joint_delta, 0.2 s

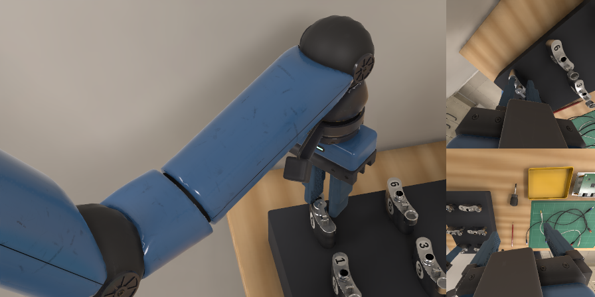R joints -26 54 50 0 -105 26, 651 57 240, 0 0 -100, 0 -100 0, 94. L joints 20 21 86 0 -106 8, 529 383 107, 0 0 -100, 48 -88 0, 25. Torso joints 787. Camera 235 -134 784, 22 68 -71, 93 -36 -6

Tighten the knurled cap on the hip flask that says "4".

R500500501500500500500 L501500499500500571505
